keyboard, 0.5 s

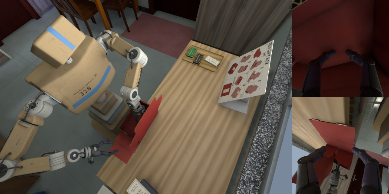R -303 915 123, 68 68 28, -66 40 64, 67, tips 0 -44 146, 0 39 146. L -112 943 309, 13 98 -16, 77 0 64, 25, tips 0 22 146, 0 -20 146. Base. Camera 962, -9 89 45, 100 10 0

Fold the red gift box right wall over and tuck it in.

R> a14 f45 s26 k2 e4 l7 x2 thumb 0 -1 0 index 0 15 3 L> z5 index 0 -1 0
